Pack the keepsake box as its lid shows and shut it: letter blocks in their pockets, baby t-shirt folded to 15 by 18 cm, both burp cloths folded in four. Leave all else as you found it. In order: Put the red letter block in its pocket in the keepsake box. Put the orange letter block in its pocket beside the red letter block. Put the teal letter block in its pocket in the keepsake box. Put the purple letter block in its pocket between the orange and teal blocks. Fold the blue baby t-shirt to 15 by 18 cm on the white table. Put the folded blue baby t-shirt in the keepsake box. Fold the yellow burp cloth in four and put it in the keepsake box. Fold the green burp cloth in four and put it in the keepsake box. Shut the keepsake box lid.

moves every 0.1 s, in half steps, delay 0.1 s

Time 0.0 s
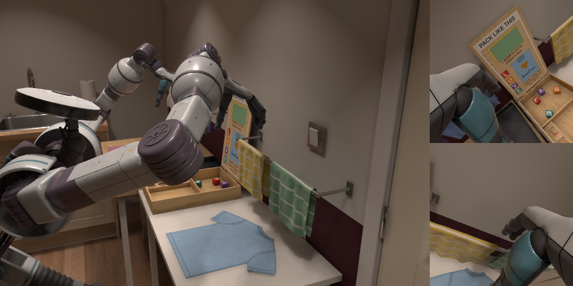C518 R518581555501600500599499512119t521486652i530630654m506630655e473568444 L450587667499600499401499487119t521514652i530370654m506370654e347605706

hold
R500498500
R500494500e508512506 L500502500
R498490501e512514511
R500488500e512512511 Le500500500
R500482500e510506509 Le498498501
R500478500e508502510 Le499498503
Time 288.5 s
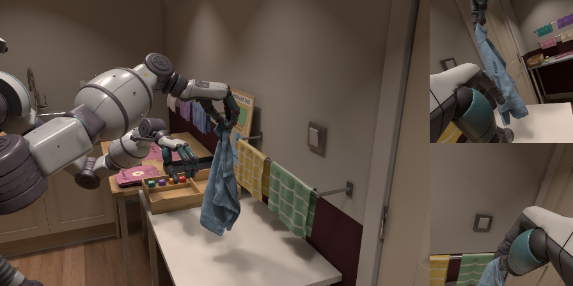C518 R506567512538588529592467480000t516551653i527565655m506567655e402564406 L468626546525583451429550550050t522477653i529407655m506407655e356658633

R499498503510520505500
R499498503512520504500
R499498503512520504500e508492512
R499498503513520506500
R499498503511520507500
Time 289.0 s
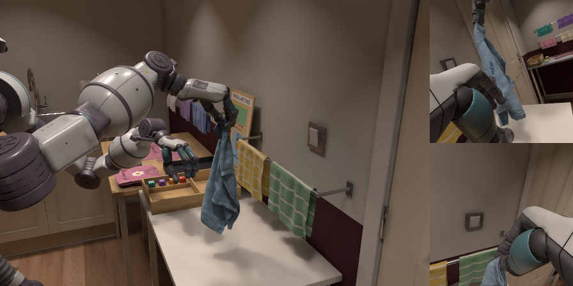C518 R506566513539586532588474460000t516551653i527565655m506566655e404564410 L468626546525583451429550550050t522477653i529407655m506407655e356658633

R499502503511520507500
R499500503510520505500
R499498503512520504500
R499498503512520504500
R498498501511520507500
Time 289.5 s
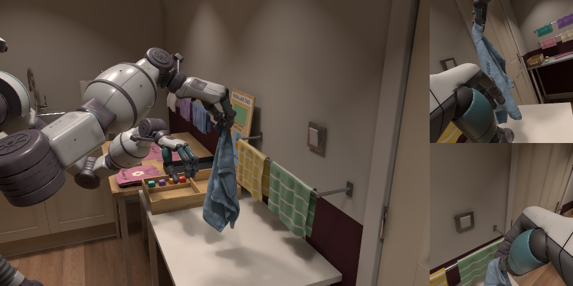C518 R505566514541584535580484443000t516551653i527565655m506566655e407564414 L468626546525584451429550550050t522477653i529407655m506407655e356658633

R499498503511520507500
R499498503512520504500
R499500503512518504500
R498500501510516505500
R499500503508514506500
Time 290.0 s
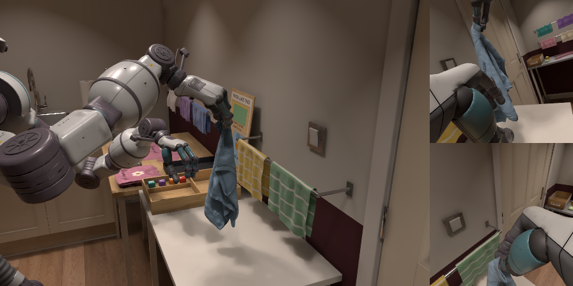C518 R505566514543582537570495429000t516551653i527565655m506566655e410564418 L468626546525583451429550550050t522477653i529407655m506407655e356658633

R499500503506512504500e505492509
R501500502503508503500
R500498500503504501500
hold
hold
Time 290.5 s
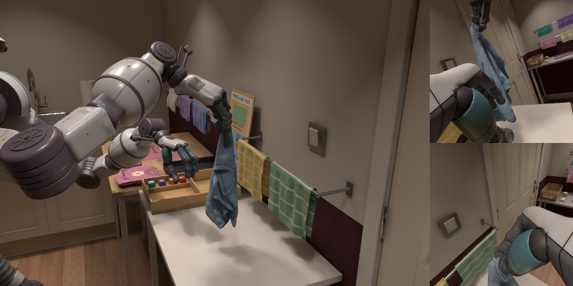C518 R505566515544582537564500423000t516551653i527565655m506566655e411563421 L467626546525583451429550550050t522477653i529407655m506407655e356658633

hold
hold
hold
hold
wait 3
R501500504 L500500500497494503500t500498501i500503500m500503500
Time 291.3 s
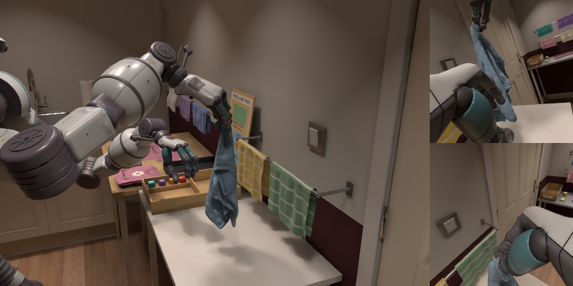C518 R505566515544582537564500423000t516551653i527565655m506566655e411563421 L467626546525583451429550550050t522477653i529407655m506407655e356658633

R500500506 L500498500493488505500t500495501i500506500m500506500
R500500511 L497500499489480506500t500495500
R499500515 L497500499486476507500t500494500i500505500m500505500
R500500517 L497498499484474508500t500496499i500503499m500502499
R499500515 L497498499484474508500t500489498i500507499m500503499
